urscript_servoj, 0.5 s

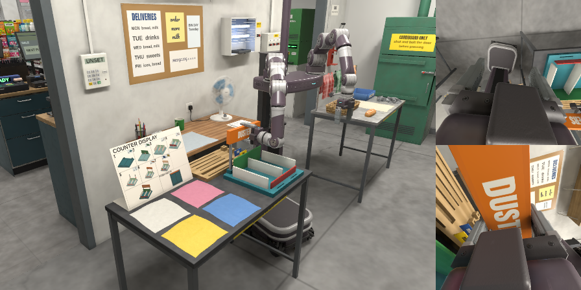R joints 39 100 2 66 125 -98 -97, 151 -497 233, -97 -25 2, 1 5 100, 79. L joints -28 45 21 80 0 33 28, 458 -25 293, 0 0 -100, 0 -100 0, 94. Torso joints 960. Base. Camera 1468 -1557 832, -77 52 -37, 56 83 -1
servoj([0.6879, 1.7480, 0.0383, 1.1451, 2.1873, -1.7175, -1.6910]) # right
rq_move(40) # right
servoj([-0.4922, 0.7929, 0.3714, 1.3993, -0.0004, 0.5785, 0.4925]) # left
rq_move(0) # left
set_torso([0.960])
set_base([0.000, 0.000, 0.0000])

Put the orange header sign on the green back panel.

servoj([0.6881, 1.7764, 0.0304, 1.1142, 2.1853, -1.7272, -1.7219]) # right
rq_move(67) # right
set_base([0.000, 0.000, -0.0001])
